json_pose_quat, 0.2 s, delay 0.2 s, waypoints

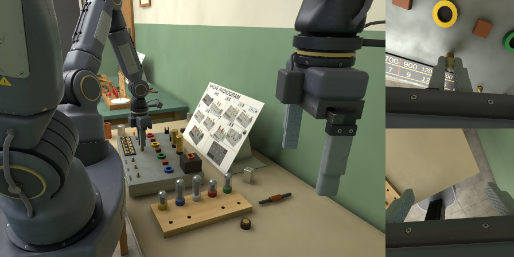R 421 -336 374, 0 0 -100, -21 -98 0, 110. L 241 431 85, 0 0 -100, 35 -94 0, 12. Base. Camera 205 -620 538, 21 91 -35, 97 -22 1
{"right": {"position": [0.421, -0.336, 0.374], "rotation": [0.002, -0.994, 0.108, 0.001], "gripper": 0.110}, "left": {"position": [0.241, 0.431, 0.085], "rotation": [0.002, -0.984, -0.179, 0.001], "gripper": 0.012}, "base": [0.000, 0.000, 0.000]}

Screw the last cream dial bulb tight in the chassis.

{"left": {"rotation": [-0.003, -0.959, 0.284, 0.002], "gripper": 0.008}}
